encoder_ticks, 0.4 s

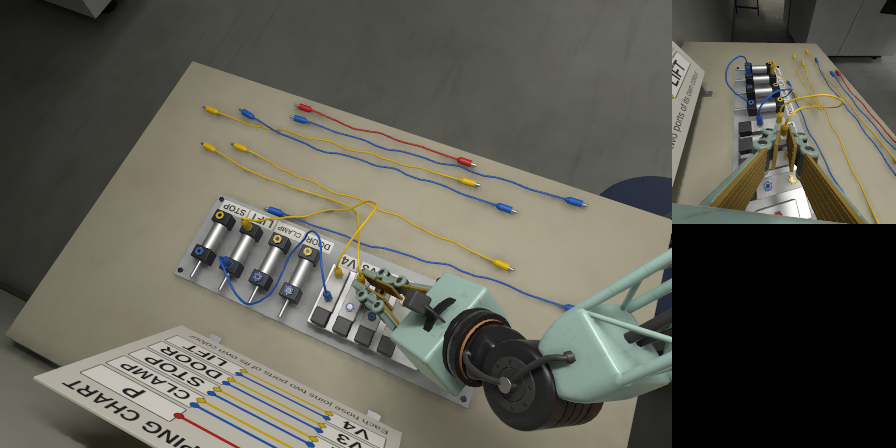R joints -57 54 90 -67 47 128, 725 648 105, 66 -22 -72, -31 -95 1, 12. Torso joints 145. Camera 647 814 839, 22 -31 -92, -90 -42 -8
1401,2659,3073,1286,2583,3500,12,145

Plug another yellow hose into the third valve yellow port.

1399,2663,3073,1278,2589,3509,0,145
